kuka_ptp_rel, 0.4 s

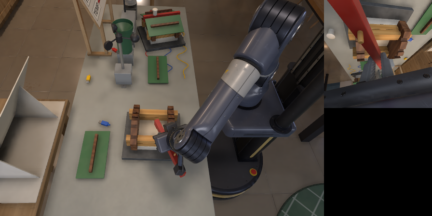R joints -49 40 78 -32 81 -53, 434 253 190, 23 -54 -81, 92 39 0, 15. Torso joints 463. Base. Camera 485 591 839, -6 -57 -82, -100 3 5

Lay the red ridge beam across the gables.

PTP_REL {A1 3.33, A2 1.63, A3 -5.35, A4 5.34, A5 9.09, A6 8.66}
GRIP(0.0)
